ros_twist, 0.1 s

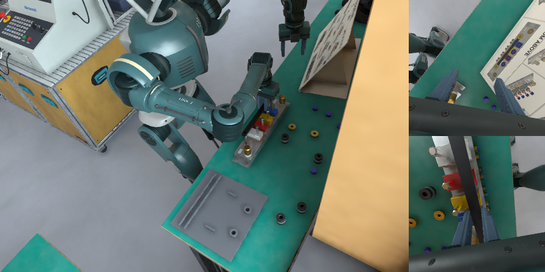R 329 80 101, 0 0 -100, -100 8 0, 17. L 349 339 167, 0 0 -100, 90 43 0, 64. Base. Camera 670 -676 961, -43 48 -76, 86 49 -17

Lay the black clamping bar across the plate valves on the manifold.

right_twist: {linear: {x: 0.015, y: -0.001, z: -0.009}, angular: {x: 0.00, y: 0.00, z: 0.00}}
right_gripper: {position: 0.009}
left_twist: {linear: {x: 0.000, y: 0.000, z: 0.000}, angular: {x: 0.00, y: 0.00, z: 0.00}}
left_gripper: {position: 0.064}
cmd_vel: {linear: {x: 0.000, y: 0.000}, angular: {z: 0.00}}
